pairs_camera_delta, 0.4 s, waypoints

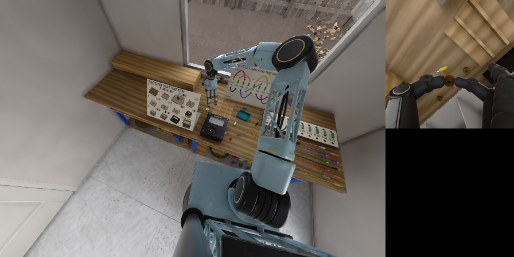R 130 -275 1066, 0 49 87, 27 84 -48, 18, tips 0 -22 157, 30 95 176, 0 20 160, -30 98 175. Base. Camera 1663, 0 -49 -87

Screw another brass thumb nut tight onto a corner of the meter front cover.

position x=+17 y=+86 z=-61 rotation rx=-0.5 ry=+0.0 rz=+0.0 grip=-15 thumb thumb_x=+0 thumb_y=+5 thumb_z=-2 index index_x=+0 index_y=-1 index_z=+0 middle middle_x=+0 middle_y=-8 middle_z=-4 ring ring_x=+0 ring_y=-4 ring_z=+1 | base forward=+0 left=+0 turn_left=+0.0
